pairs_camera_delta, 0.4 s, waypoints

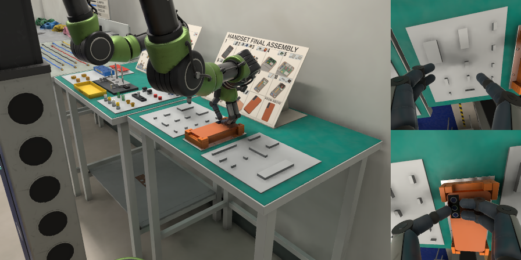R 95 -29 1213, -5 87 49, 59 42 -69, 14, tips 0 -16 129, 12 15 131, -12 15 131. L -40 -130 1322, 2 91 42, 37 39 -84, 78, tips 0 48 145, 12 -47 147, -12 -47 146. Base. Camera 527, -2 -90 -43

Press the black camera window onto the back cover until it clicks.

R: position x=-2 y=-8 z=-2 rotation rx=+0.1 ry=+0.0 rz=+0.0 grip=+1 thumb thumb_x=+0 thumb_y=+0 thumb_z=+0 index index_x=+0 index_y=+0 index_z=+0 middle middle_x=+0 middle_y=+0 middle_z=-1 | L: position x=+0 y=+0 z=-1 rotation rx=+0.0 ry=+0.1 rz=+0.3 grip=-1 thumb thumb_x=+0 thumb_y=-1 thumb_z=+0 index index_x=+0 index_y=+0 index_z=+0 middle middle_x=+0 middle_y=+0 middle_z=+0 | base forward=+0 left=+0 turn_left=+0.0
